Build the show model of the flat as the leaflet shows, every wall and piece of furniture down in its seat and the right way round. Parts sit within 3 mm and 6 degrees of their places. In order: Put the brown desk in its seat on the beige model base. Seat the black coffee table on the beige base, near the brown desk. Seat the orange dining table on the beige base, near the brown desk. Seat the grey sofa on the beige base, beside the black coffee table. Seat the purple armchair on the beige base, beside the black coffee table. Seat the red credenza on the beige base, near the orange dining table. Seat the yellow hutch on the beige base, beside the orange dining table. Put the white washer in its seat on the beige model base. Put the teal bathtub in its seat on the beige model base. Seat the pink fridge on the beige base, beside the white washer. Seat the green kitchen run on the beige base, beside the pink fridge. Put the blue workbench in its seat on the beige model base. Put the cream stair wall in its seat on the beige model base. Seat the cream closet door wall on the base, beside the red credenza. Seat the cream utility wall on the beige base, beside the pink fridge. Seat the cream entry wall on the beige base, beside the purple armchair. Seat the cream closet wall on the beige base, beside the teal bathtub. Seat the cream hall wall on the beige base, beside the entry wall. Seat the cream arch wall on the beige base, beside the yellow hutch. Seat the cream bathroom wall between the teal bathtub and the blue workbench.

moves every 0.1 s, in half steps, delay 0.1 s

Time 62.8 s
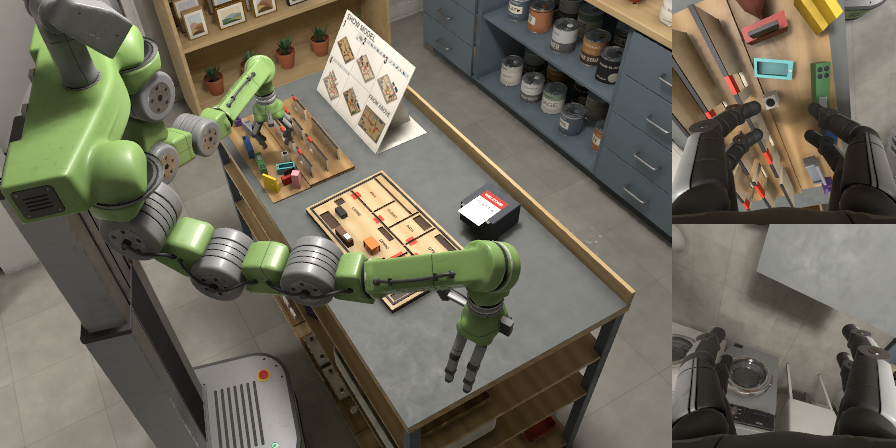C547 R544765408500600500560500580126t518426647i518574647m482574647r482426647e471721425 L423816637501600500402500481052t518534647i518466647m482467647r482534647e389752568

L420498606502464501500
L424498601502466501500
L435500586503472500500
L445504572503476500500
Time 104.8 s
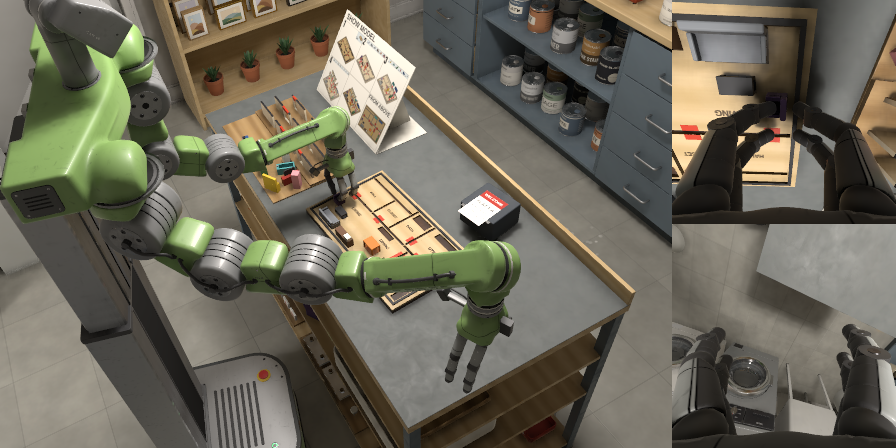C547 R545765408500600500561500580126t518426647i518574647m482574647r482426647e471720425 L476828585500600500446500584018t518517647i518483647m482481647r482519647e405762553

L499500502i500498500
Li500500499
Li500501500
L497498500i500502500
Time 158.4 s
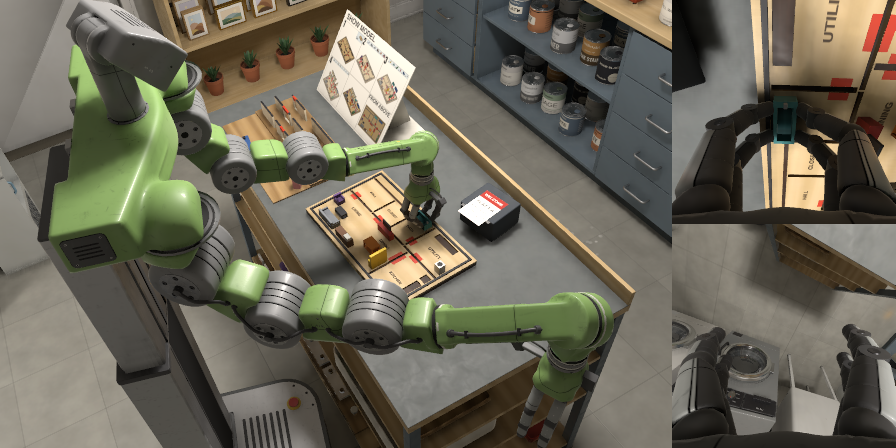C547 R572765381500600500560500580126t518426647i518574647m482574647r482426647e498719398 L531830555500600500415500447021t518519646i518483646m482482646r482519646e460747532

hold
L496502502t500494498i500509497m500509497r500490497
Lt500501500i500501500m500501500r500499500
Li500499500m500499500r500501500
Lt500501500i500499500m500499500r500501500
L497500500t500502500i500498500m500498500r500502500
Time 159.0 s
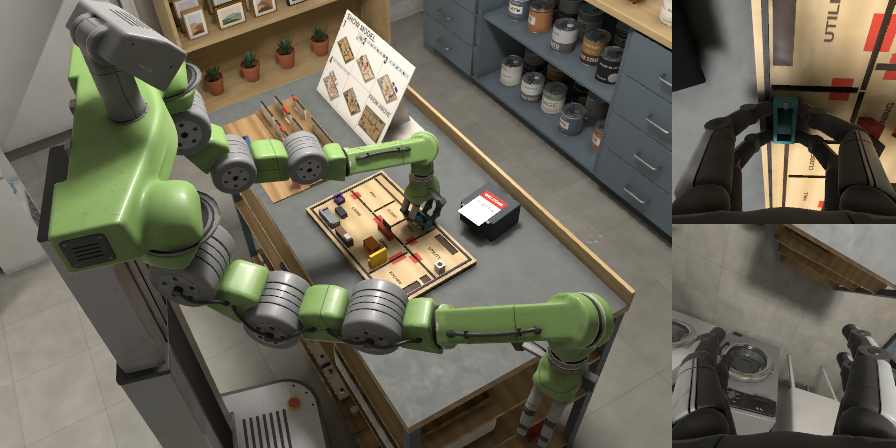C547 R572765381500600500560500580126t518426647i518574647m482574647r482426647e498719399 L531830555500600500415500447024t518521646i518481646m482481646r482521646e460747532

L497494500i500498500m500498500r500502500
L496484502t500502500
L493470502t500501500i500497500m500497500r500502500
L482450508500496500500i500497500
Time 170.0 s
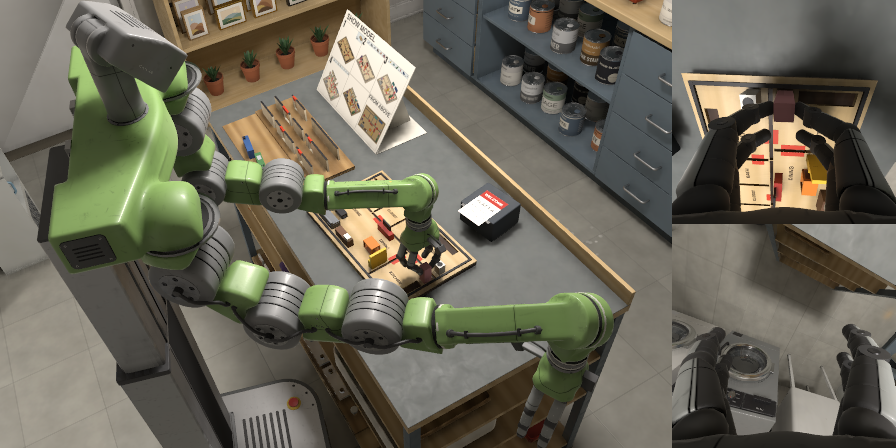C547 R572765381500600500560500580126t518426647i518574647m482574647r482426647e498719399 L527823509503600500415503447018t518517647i518483647m482477646r482523646e447749512

Lt500500499i500501500
Lt500501500i500501500
Li500499500m500499500r500501500
Lt500501500i500498500m500498500r500502500
Lt500502500i500498500m500497500r500503500
L497498500t500503500i500497500m500496500r500504500
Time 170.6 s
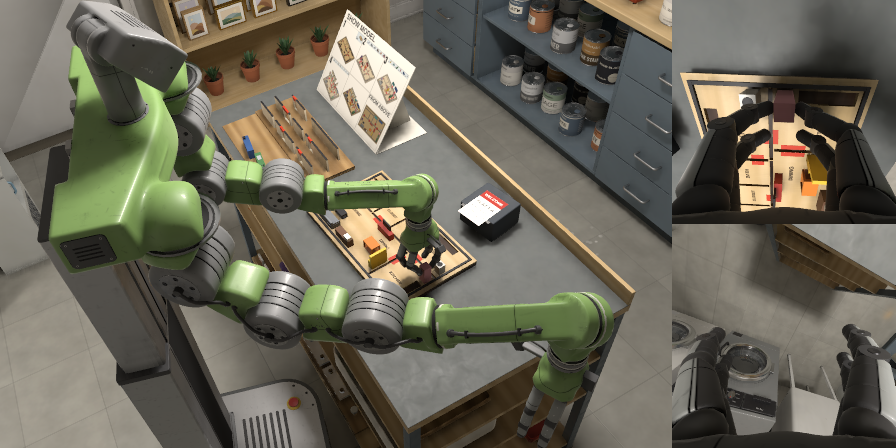C547 R572765381500600500560500580126t518426647i518574647m482574647r482426647e498719399 L526823509503600500415502447021t518518647i518481648m482476646r482524646e447750512

Lt500506500i500494499
Li500495499m500499500r500501500
Lt500502499i500497499m500501500r500498500
Lm500503500r500497500
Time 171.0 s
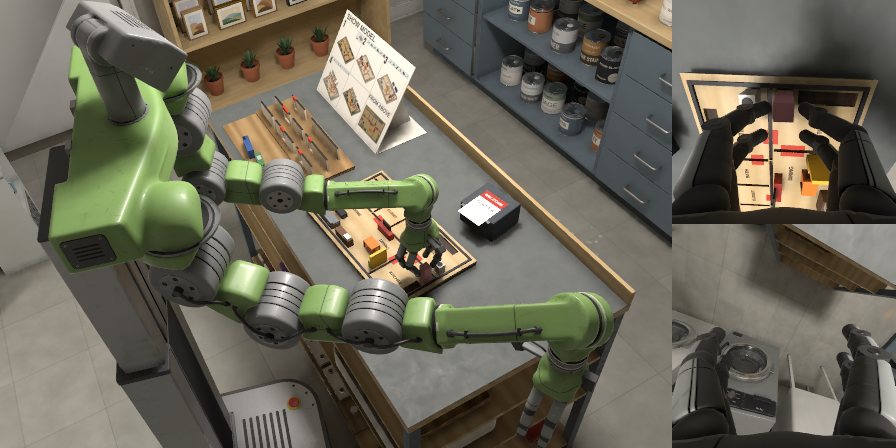C547 R572765381500600500560500580126t518426647i518574647m482574647r482426647e498719399 L526823509503600500415502447032t518524647i518477647m482473646r482527647e447750511

Lm500503500
L496500502
hold
L499498502
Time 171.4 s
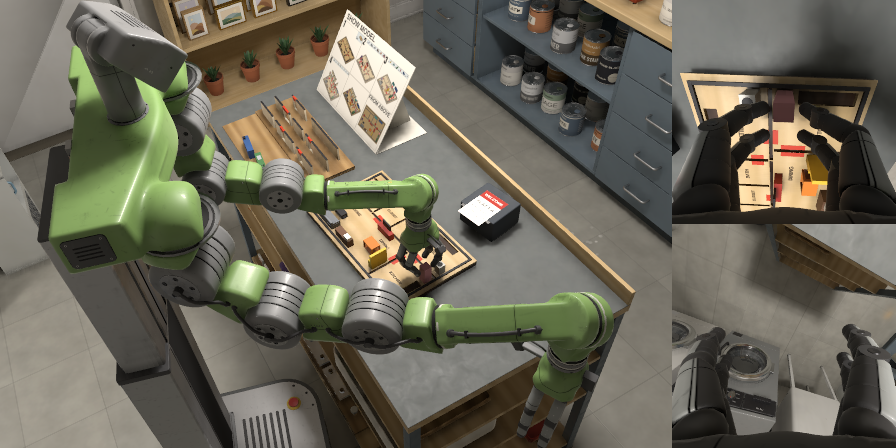C547 R572765381500600500560500580126t518426647i518574647m482574647r482426647e498719399 L526823509503600500415502447033t518524646i518476646m482475646r482524646e447750512

L499496502
hold
L496490502
L497478500
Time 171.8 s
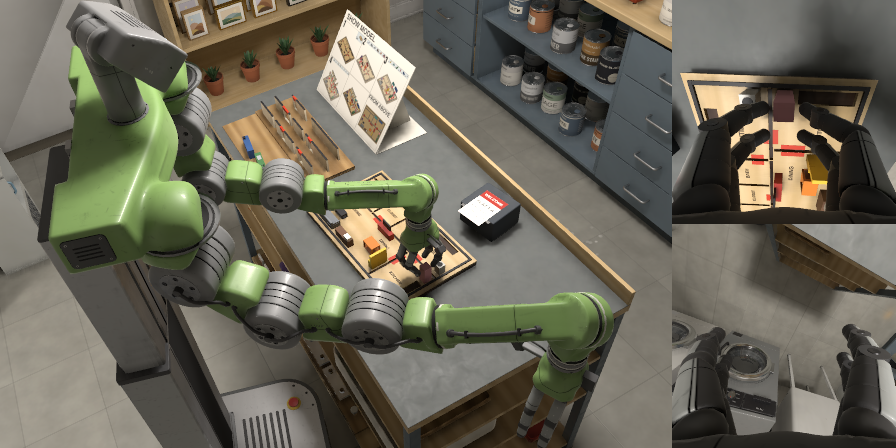C547 R572765381500600500560500580126t518426647i518574647m482574647r482426647e498719399 L526823509503600500415502447033t518524646i518476646m482476646r482524646e448750512

L492466509
L480458525500502500500
L463460548
L442470575500504500500
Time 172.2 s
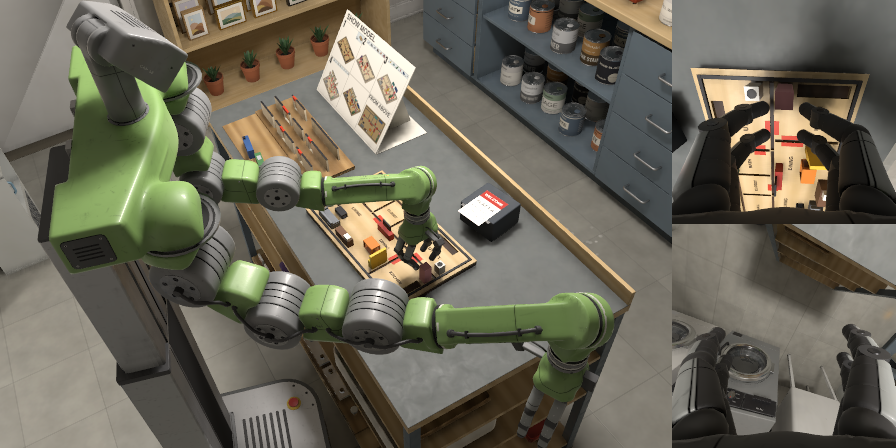C547 R572765381500600501560500580126t518426647i518574647m482574647r482426647e498719399 L525816511503600500415503447033t518524646i518476646m482476646r482524646e445748512

L428482594499504502500
L423492603500504503500
L422498607502506501500
L422502607502506501500
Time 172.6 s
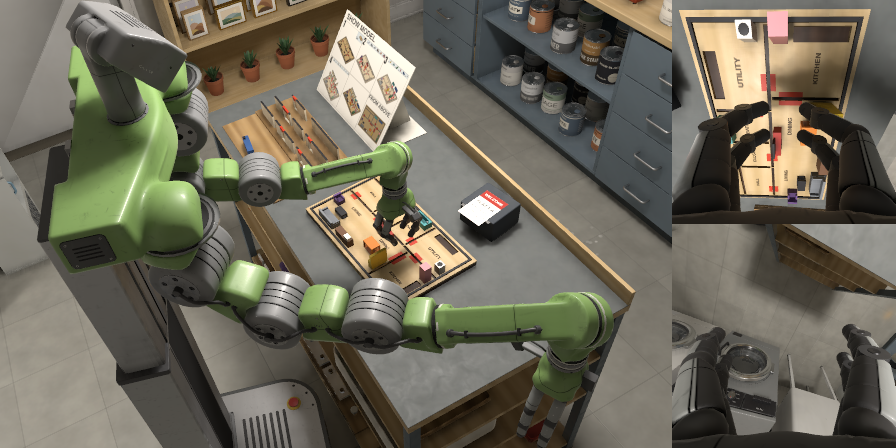C547 R572765381500600501560500580126t518426647i518574647m482574647r482426647e498719399 L512812529503600499414502450033t518524646i518476646m482476646r482524646e433749518

L420504606500506503500
L420504606
Re502498501 L419504607502504501500e470516516
L419504607502506501500
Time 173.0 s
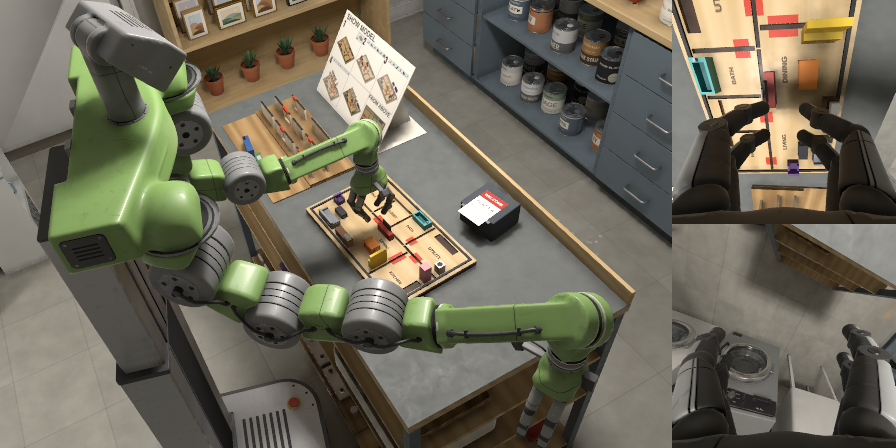C547 R572765381500600501560500580126t518426647i518574647m482574647r482426647e498719399 L495812551503600499412502453033t518524646i518476646m482476646r482524646e422750521

L419504607502506501500
L417502606503506503500
L416504602
L413502599502504501500
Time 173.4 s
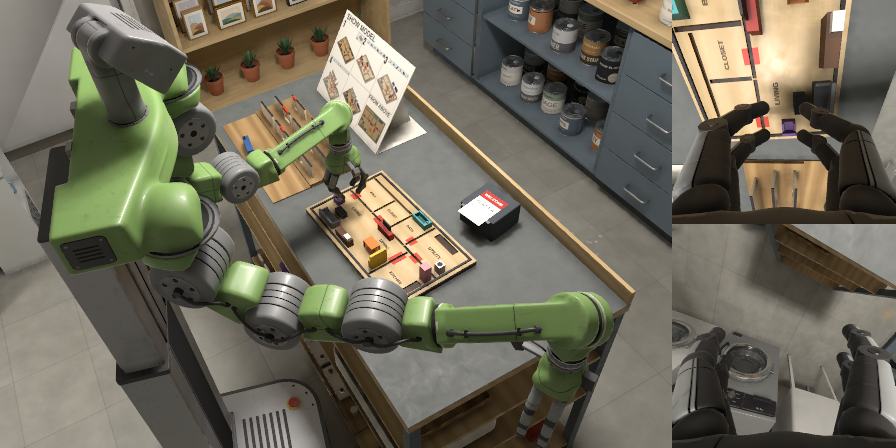C547 R572765381500600500560500580126t518426647i518574647m482574647r482426647e498718399 L478813574502600499410502457033t518524646i518476646m482476646r482524646e417753525

L408502598502506501500
L404504594500506503500
L401504588502506501500
L399502584503506503500
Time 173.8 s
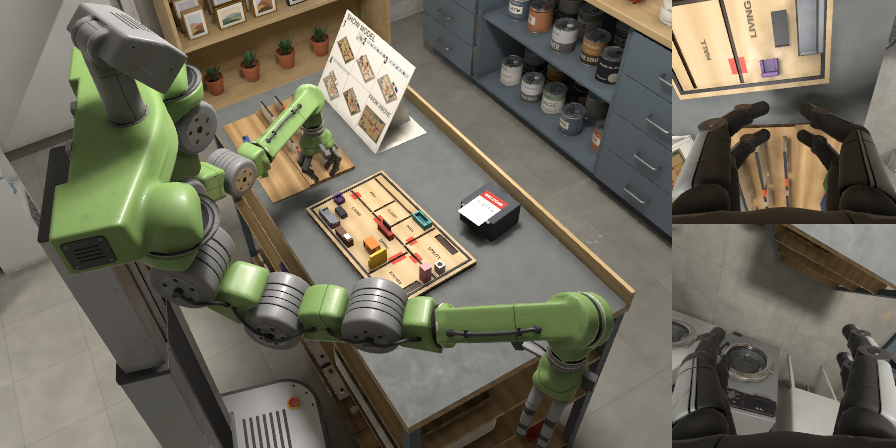C547 R572765381500600500560500580126t518426647i518574647m482574647r482426647e498718399 L459814594502600499408501460033t518524646i518476646m482476646r482524646e415754531

L393502579503504503500
L389502575502504501500
L390504568502504501500
L393506563502506501500
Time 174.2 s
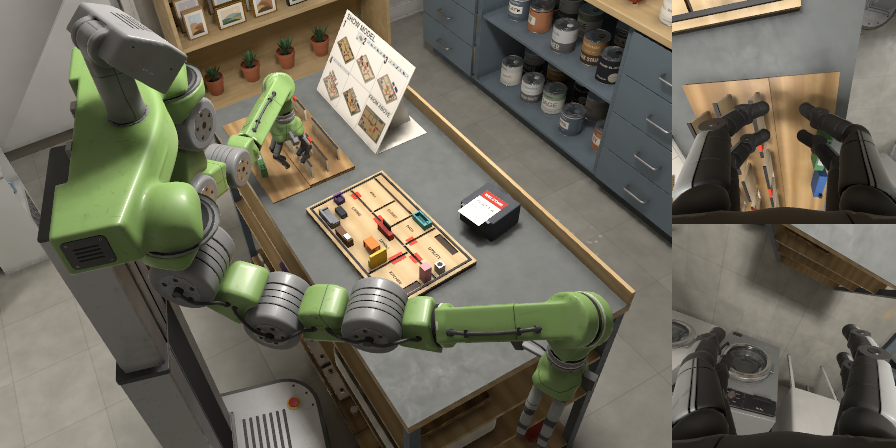C547 R572765381500600500560500580126t518426647i518574647m482574647r482426647e498718399 L437814611501600499407501464033t518524646i518476646m482476646r482524646e411754538

L406508556
L421508548502504501500
L439510536
L455512527
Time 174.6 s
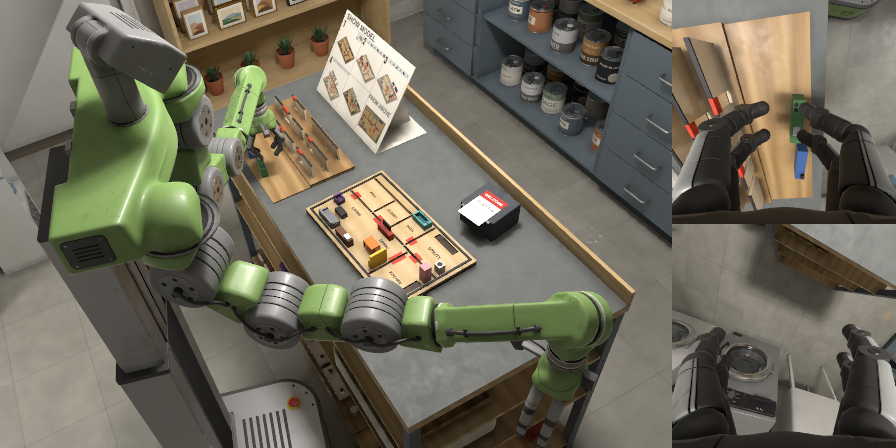C547 R571765381500600500560500580126t518426647i518574647m482574647r482426647e498718399 L418816622501600499406501467033t518524646i518476646m482476646r482524646e407754546

L470510516
L486508507502502501500
L494506500
hold
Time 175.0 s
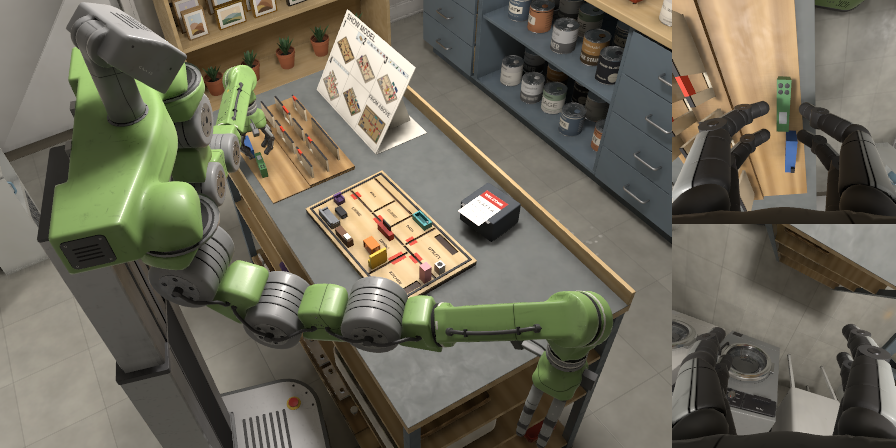C547 R572765381500600500560500580126t518426647i518574647m482574647r482426647e498718399 L411818626501600500405501468033t518524646i518476646m482476646r482524646e405755550

hold
hold
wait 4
L500498497
hold
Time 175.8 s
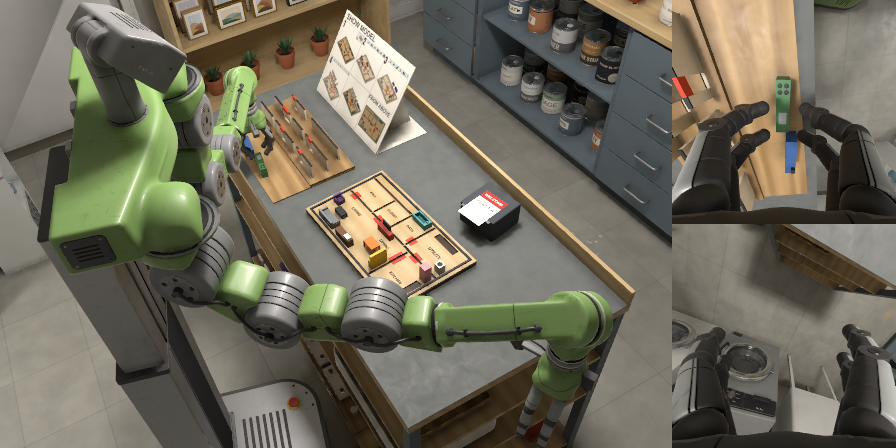C547 R572765381500600500560500580126t518426647i518574647m482574647r482426647e498718399 L411819626500600500405500468033t518524646i518476646m482476646r482524646e405755550

hold
hold
L498508499t500498500i500503500m500502500r500497500e502492501
Re502494501 L500520500t500495499i500508498m500508498r500492498e502498501
L501536498t500500501i500501500m500501500r500499500
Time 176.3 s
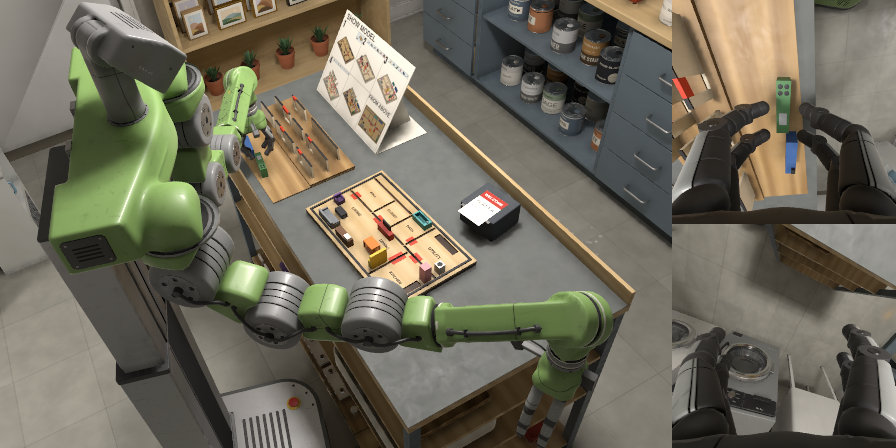C547 R572765381500600500560500580126t518426647i518574647m482574647r482426647e498718399 L411819626500600500405500468032t518524646i518476646m482476646r482524646e405755549

L501546496t500502501i500498501m500498501r500502501
L500538497t500502500i500496501r500504501
L498528499
L498516499
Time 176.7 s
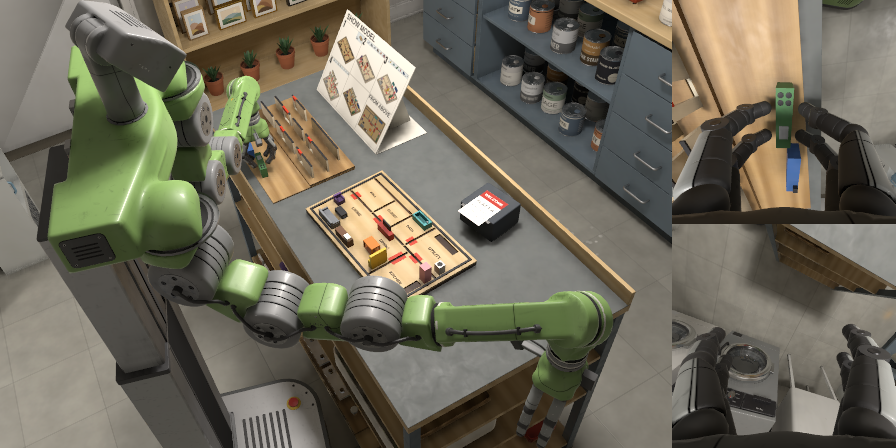C547 R572765381500600500560500580126t518426647i518574647m482574647r482426647e498718399 L412827626500600500405500468030t518523647i518477647m482477647r482522647e405757550

L498508499
hold
L498500499
hold
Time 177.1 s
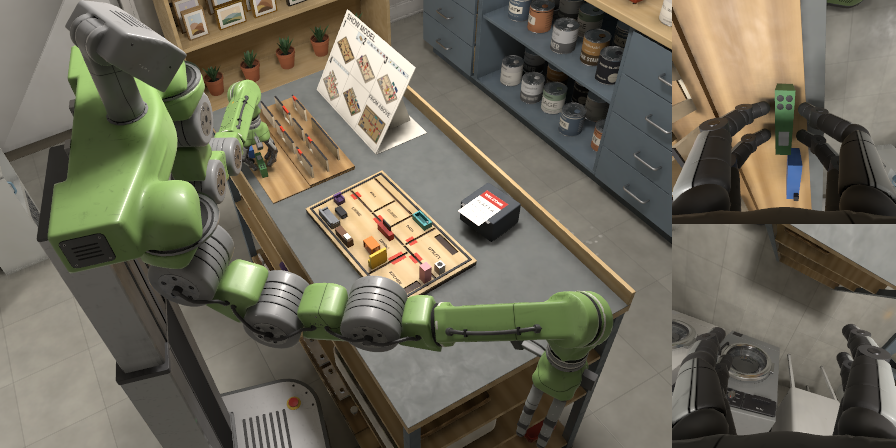C547 R572765381500600500560500580126t518426647i518574647m482574647r482426647e498718399 L412830626500600500405500468031t518523646i518476647m482477647r482523647e405758550

hold
Lt500498500i500503500m500503500r500497500
Lt500496500i500505500m500505500r500495500
Li500505500m500505500r500495500
Lt500496500i500505500m500505500r500495500
Lt500496500i500505500m500505500r500495500
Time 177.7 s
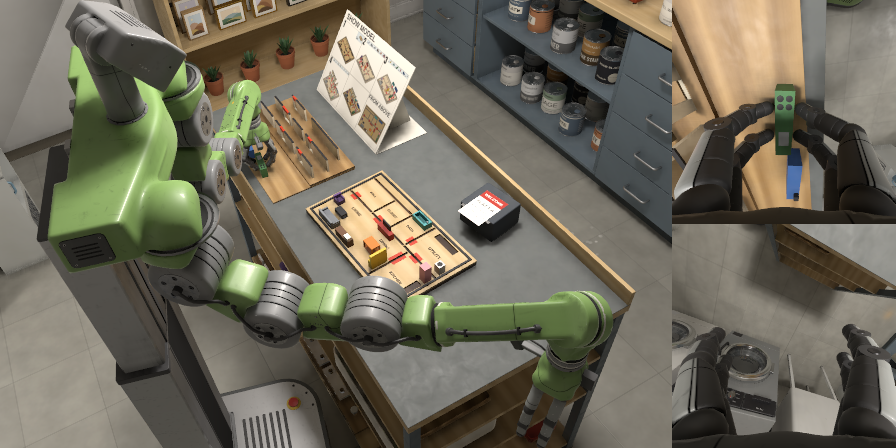C547 R572765381500600500560500580126t518426647i518574647m482574647r482426647e498718399 L412830626500600500405500468023t518519646i518481647m482481647r482519647e405758550

Lt500496500i500504500m500504500r500496500
Lt500499500i500503499m500504499r500496499
Lt500494497i500511495m500511495r500489495
Lt500489495i500518492m500518492r500482492
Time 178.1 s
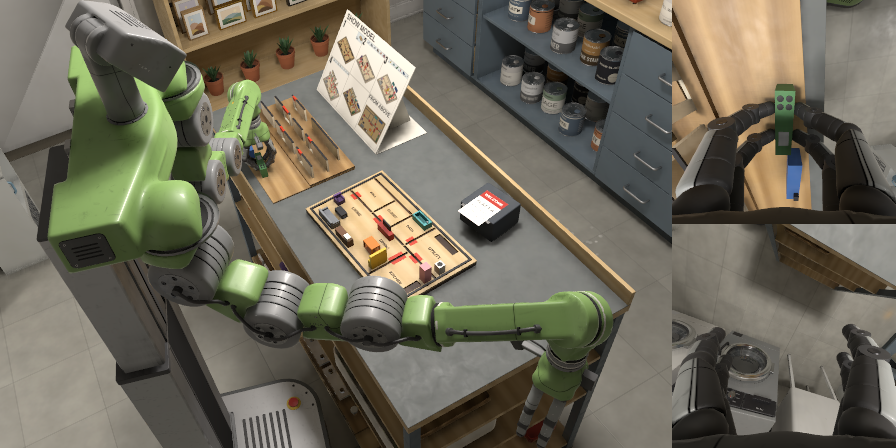C547 R572765381500600500560500580126t518426647i518574647m482574647r482426647e498718399 L412830626500600500405500468018t518517647i518484647m482484647r482517647e405758550

Lt500487495i500519492m500519491r500481491
Lt500488495i500518493r500481492
Li500517493
Lm500518492
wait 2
L500486500
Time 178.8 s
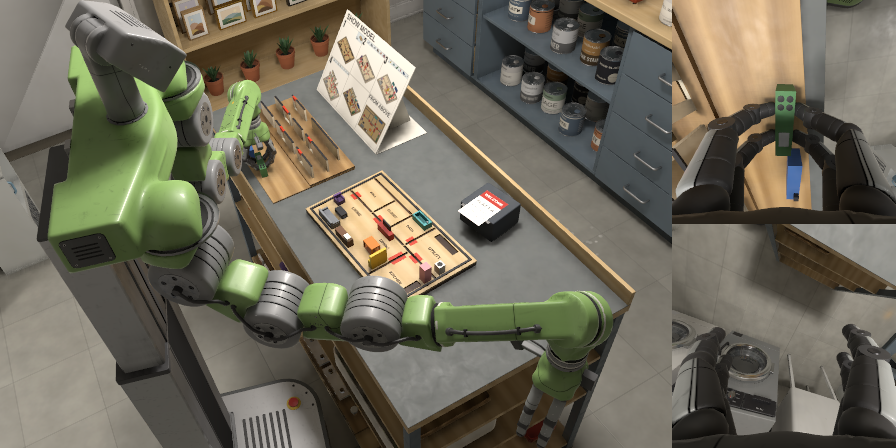C547 R572765381500600500560500580126t518426647i518574647m482574647r482426647e498718399 L412830626500600500405500468015t518516646i518485646m482485646r482515646e405758550

L503470497
L517446493500504500500
L533428487500508500500
L563426473500514500500
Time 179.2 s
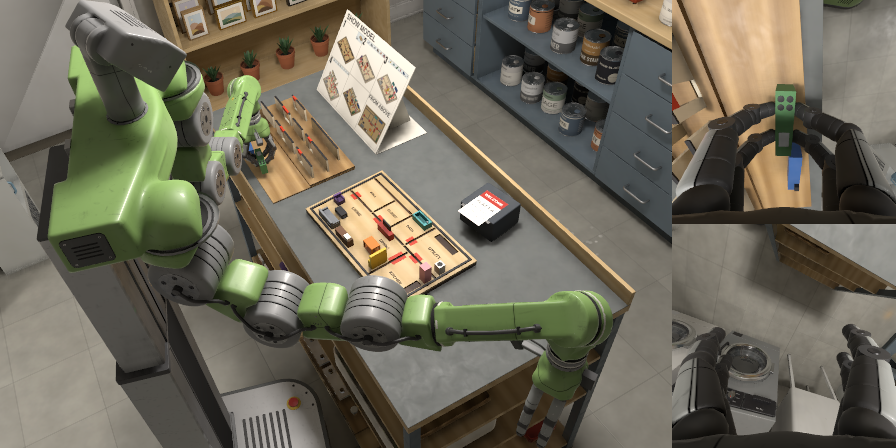C547 R571765381500600500560500580126t518426647i518574647m482574647r482426647e498718399 L413824625500600500405500469015t518516646i518485646m482485646r482515646e406756549

L591438463499522502500
L612458457499526502500
L622476453498528499500
L623490445498530499500
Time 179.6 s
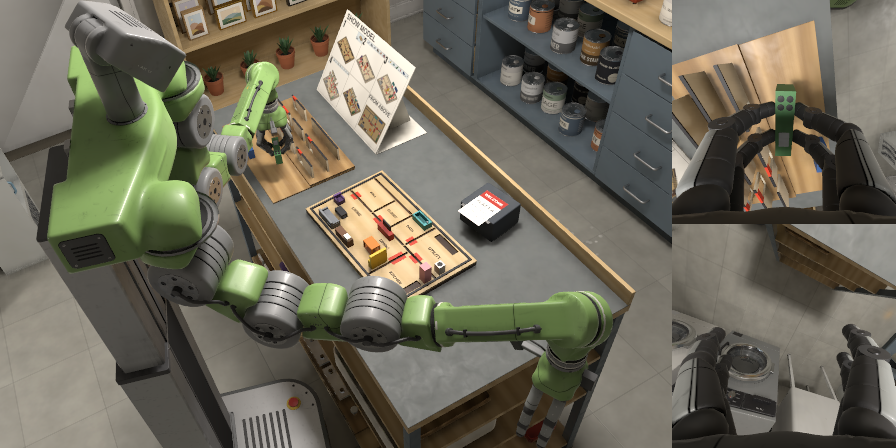C547 R571765381500600500560500580126t518426647i518574647m482574647r482426647e498718399 L431811619499600501402499483015t518516646i518485646m482485646r482515646e411752544

L619496437498532499500
L613498426498532499500
L604498415498530499500
L595498405498532499500
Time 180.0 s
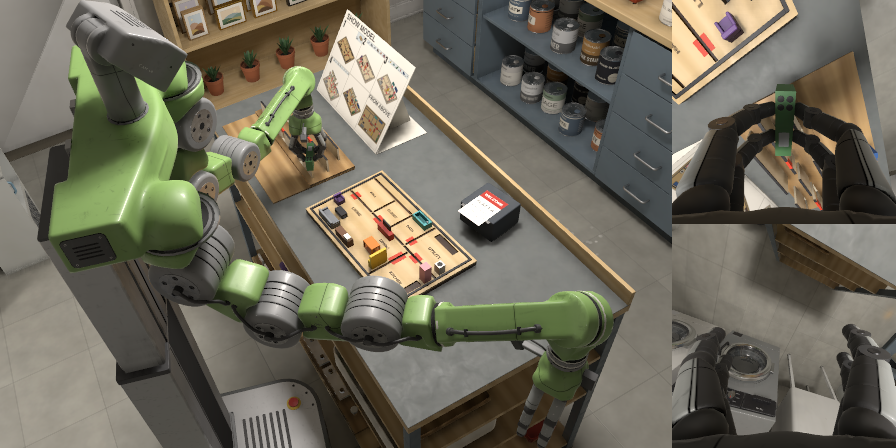C547 R572765381500600500560500580126t518426647i518574647m482574647r482426647e498718399 L457810606499600500400499505015t518516646i518485646m482485646r482515646e418751539

L584498395498532499500
L577498389498530499500
L571498384498530499500
L562498378497530497500
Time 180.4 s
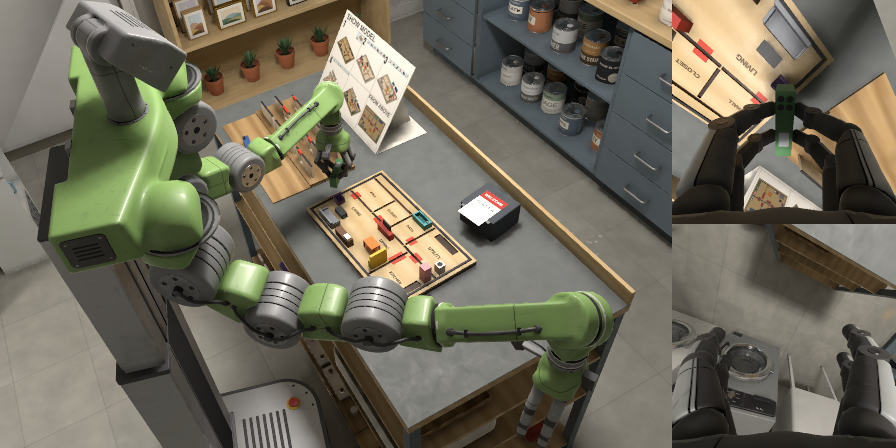C547 R572765381500600500560500580126t518426647i518574647m482574647r482426647e498718399 L475809584499600501404499527015t518516646i518485646m482485646r482515646e420751530

L556498379496530499500
L553500376497530500500
L553498376498530499500
L553498376498530499500
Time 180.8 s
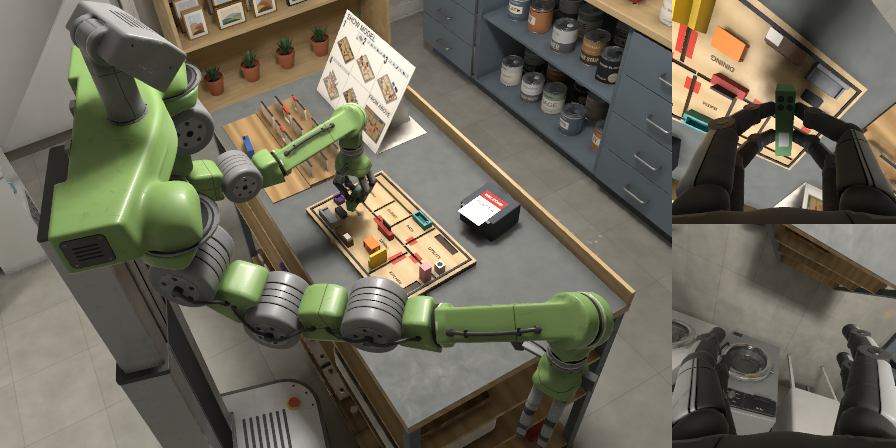C547 R572765381500600500560500580126t518426647i518574647m482574647r482426647e498718399 L488809559499600501412499548015t518516646i518485646m482485646r482515646e420751522

L553498376497530500500
L553498376497530500500
L552500375497528500500
L552504378498528499500
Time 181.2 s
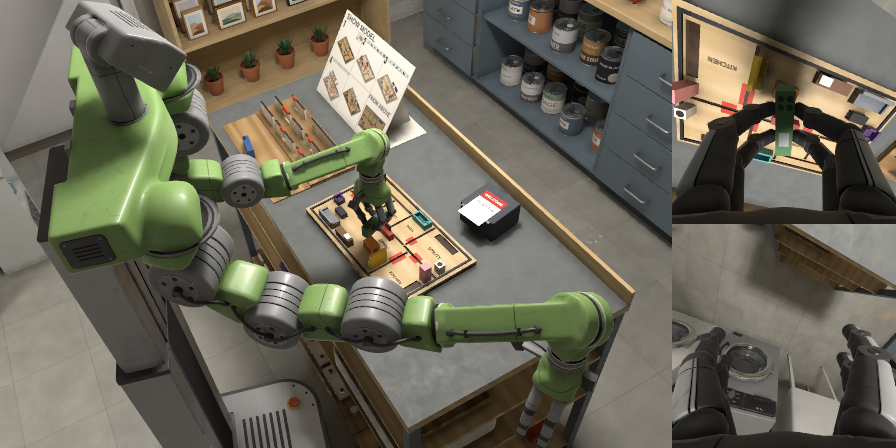C547 R572765381500600500560500580126t518426647i518574647m482574647r482426647e498718399 L500809533499600501424499566015t518516646i518485646m482485646r482515646e425750517

L551510382498528499500
L544522395497526500500
L537532410496522499500
L527544433497516497500
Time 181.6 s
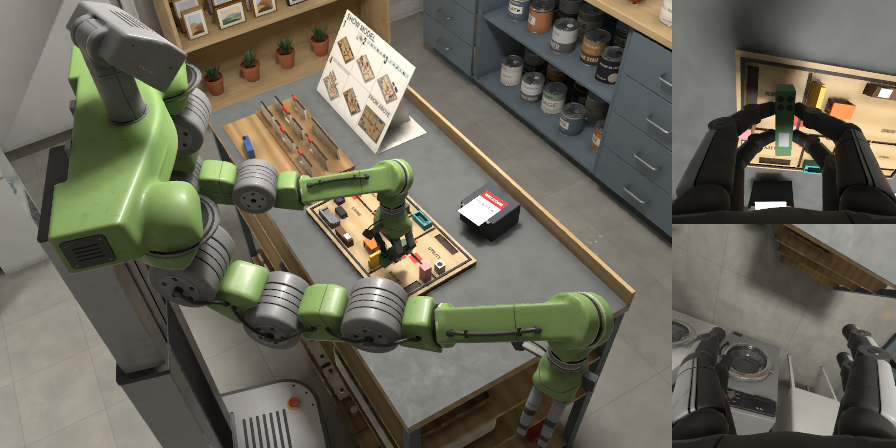C547 R572765381500600500560500580126t518426647i518574647m482574647r482426647e498718399 L511811508498600501439498579015t518516646i518485646m482485646r482515646e434749511

L518552455498510499500
L508550475498506499500
L504538490
L500524497
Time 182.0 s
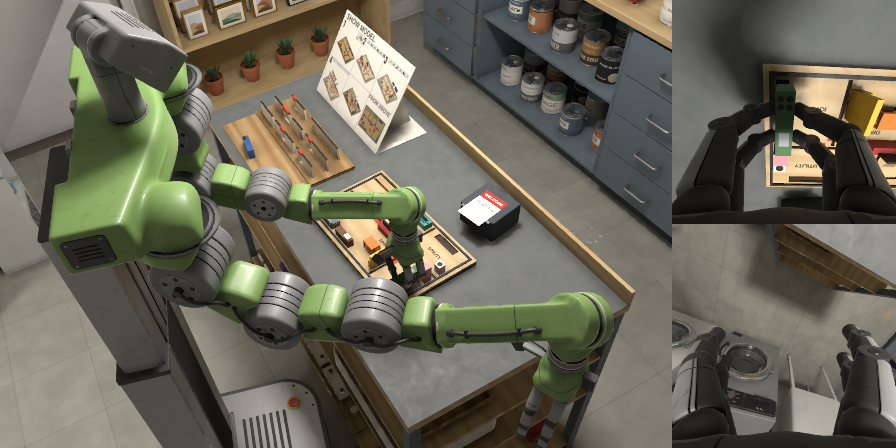C547 R572765381500600500560500580126t518426647i518574647m482574647r482426647e498718399 L515821497498600500446499584015t518516646i518485646m482485646r482515646e440752508

L497512500
hold
hold
hold
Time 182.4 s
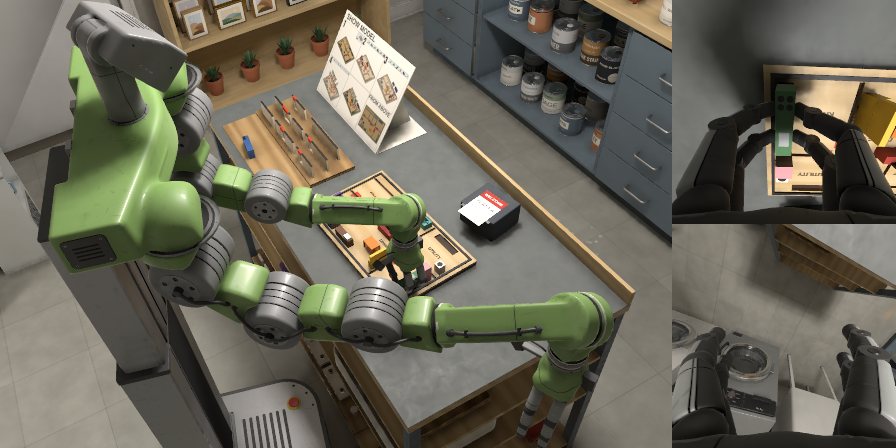C547 R572765381500600500560500580126t518426647i518574647m482574647r482426647e498718399 L516825497499600500446499584015t518516646i518485646m482485646r482515646e440753507

hold
hold
hold
hold
hold
hold
L497498503
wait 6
L496504502
L497508500
L497508500500502500500
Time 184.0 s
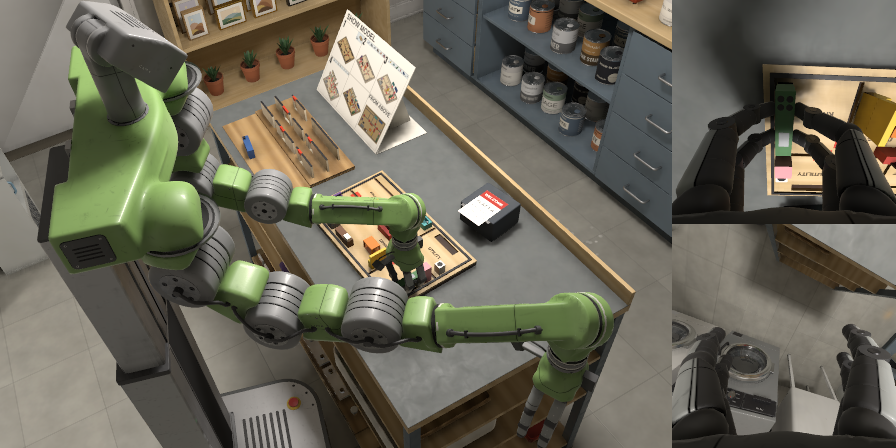C547 R572765381500600500560500580126t518426647i518574647m482574647r482426647e498718399 L516825497499600500446500584015t518516646i518485646m482485646r482515646e440753508

L497508500
L496508502
L499506502
L496506502
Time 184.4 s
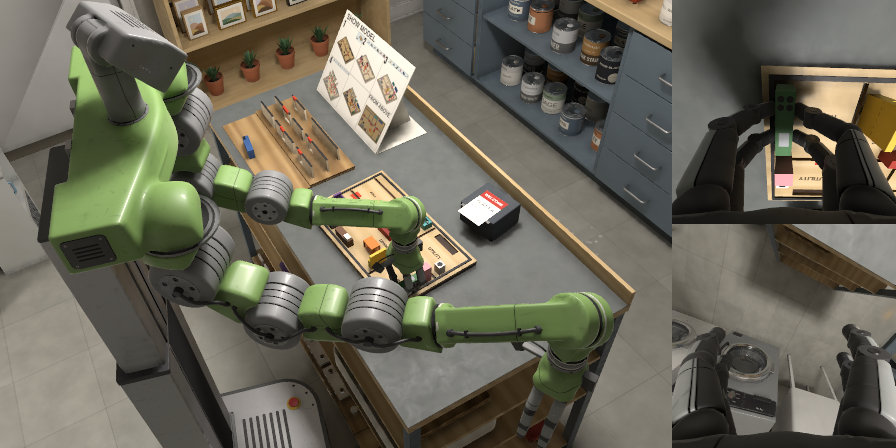C547 R572765381500600500560500580126t518426647i518574647m482574647r482426647e498718399 L515827497499600500447499585015t518516646i518485646m482485646r482515646e440754508

L497504500
hold
hold
Lt500488495m500517493
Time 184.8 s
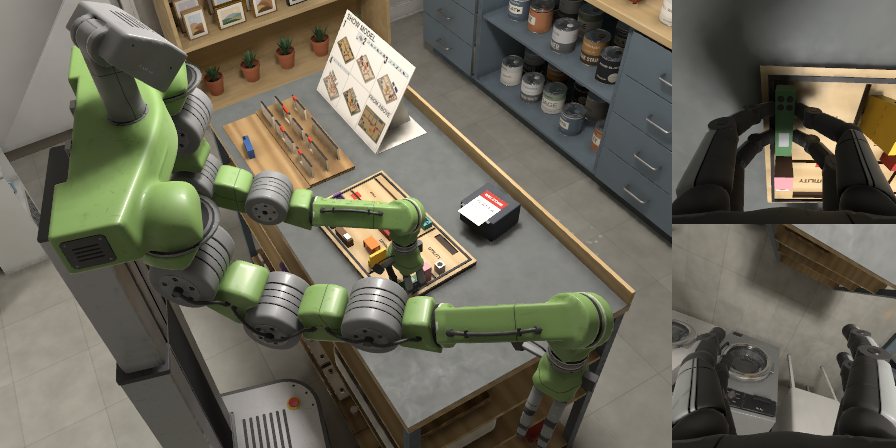C547 R572765381500600500560500580126t518426647i518574647m482574647r482426647e498718399 L515828497499600500447499585015t518516646i518485646m482485646r482515646e440754507

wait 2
L497502503t500494498i500509497m500509497r500490497
Lt500501500i500501500m500501500r500499500
Li500499500m500499500r500501500
Lt500501500i500499500m500499500r500501500
L499500502t500502500i500498500m500498500r500502500
L499494502t500503500i500498500m500498500r500503500
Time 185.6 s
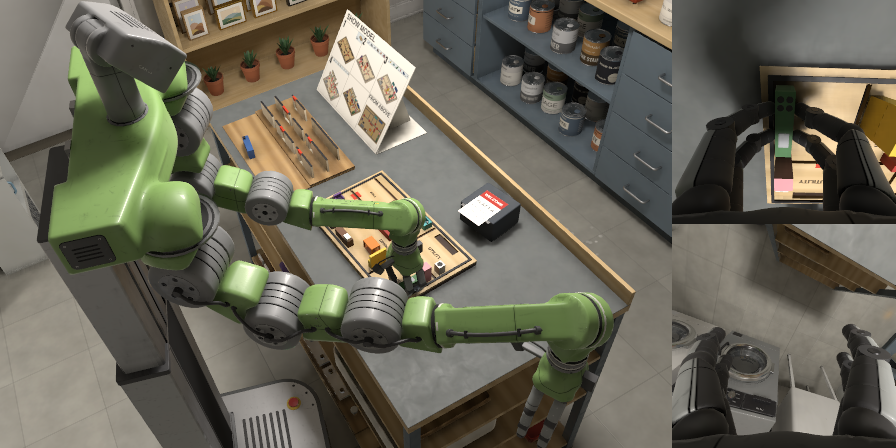C547 R572765381500600500560500580126t518426647i518574647m482574647r482426647e498718399 L515829497499600500447499585019t518518646i518483646m482483646r482517646e440754508

L496484502t500509500i500491500m500491500r500509500
L493470508500496500500t500514500i500485500m500486500r500514500
L487452523500490500500t500517500i500482500m500482500r500517500
L479440545500480500500t500518500i500481500m500481500r500519500
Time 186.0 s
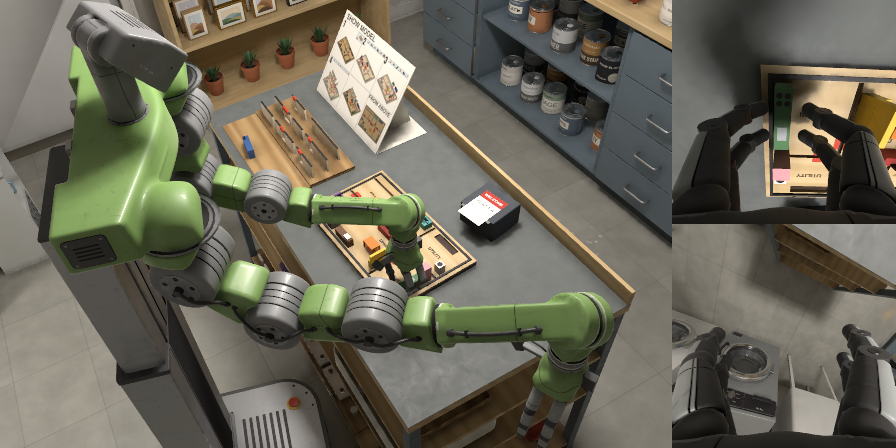C547 R572765381500600500560500580126t518426647i518574647m482574647r482426647e498718399 L515824498499600500445499584042t518530646i518472646m482472647r482528647e439753508

L465444576500466500500t500518501i500481500m500481500r500519500
L453456602500454500500t500515500i500483500m500483500r500517500
L445476617500448500500t500509500
L444490621502446501500
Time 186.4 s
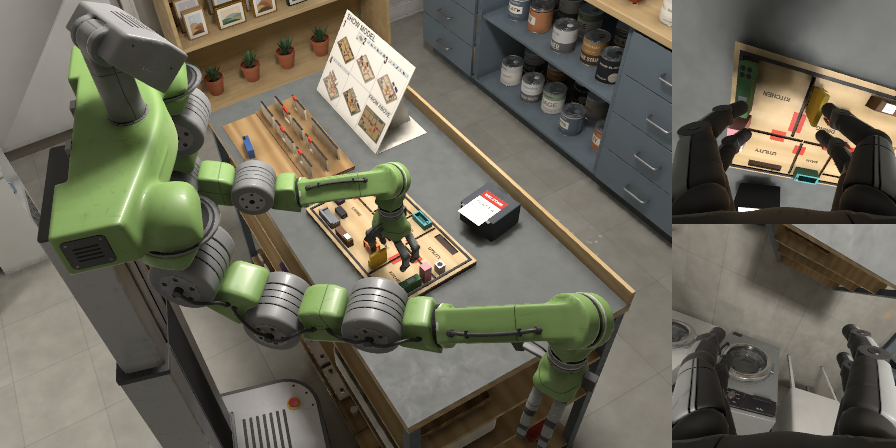C547 R572765381500600501560500580126t518426647i518574647m482574647r482426647e498718399 L508814515500600499425500566086t518551647i518450647m482450647r482550647e431750513

L445498622502446501500
L444500624502444501500
L444500624502444501500
L444502624502444501500
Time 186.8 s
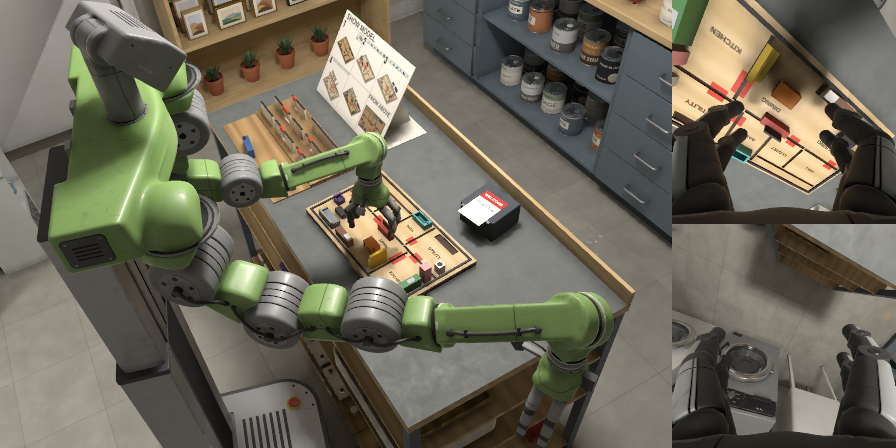C547 R572765381500600501560500580126t518426647i518574647m482574647r482426647e498718399 L496813540500600499405500532091t518553647i518447647m482447647r482553647e423749518

L443502626502444501500
L441502624502444501500
L441502624503444500500
L441502621503444500500
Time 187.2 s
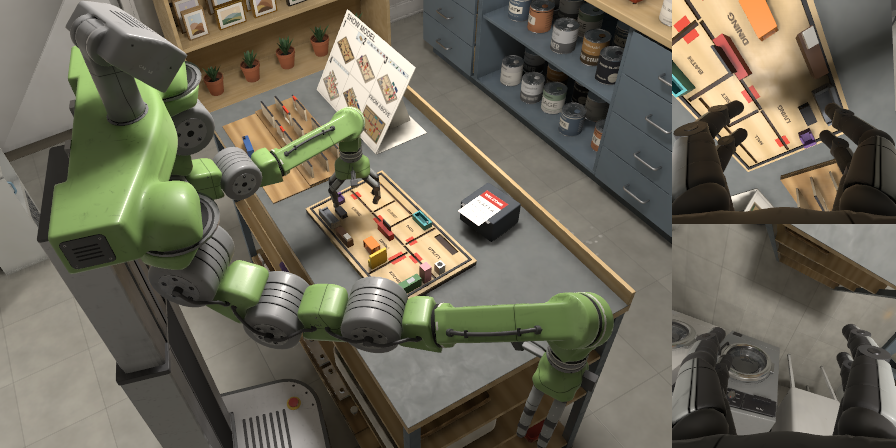C547 R572765381500600500560500580126t518426647i518574647m482574647r482426647e498718399 L485813566500600499400500491091t518553647i518447647m482447647r482553647e420749524

L435502619502444501500
L429500616502442501500
L423502611503442500500
L417502606503442500500
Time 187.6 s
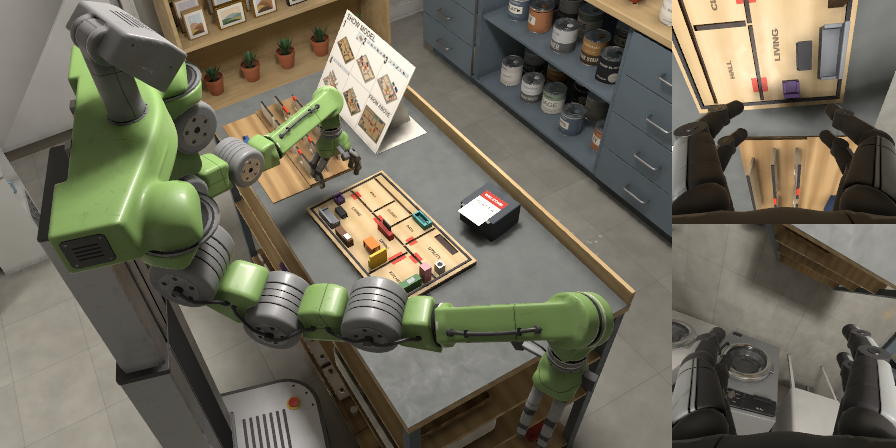C547 R572765381500600500560500580126t518426647i518574647m482574647r482426647e498718399 L471814591500600499413499452091t518553647i518447647m482447647r482553647e420748532

L409500601502442501500
L403500595502442501500
L397502590502442501500
L392502583503442500500
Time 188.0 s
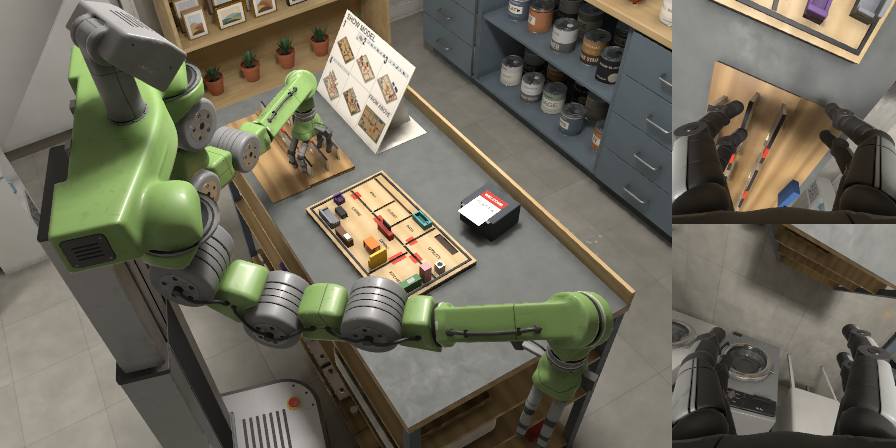C547 R572765381500600500560500580126t518426647i518574647m482574647r482426647e498718399 L452814612500600499440499420091t518553647i518447647m482447647r482553647e418746542

L387500577503444500500
L386500572502444501500
L385500570502444501500
L384502568502444501500
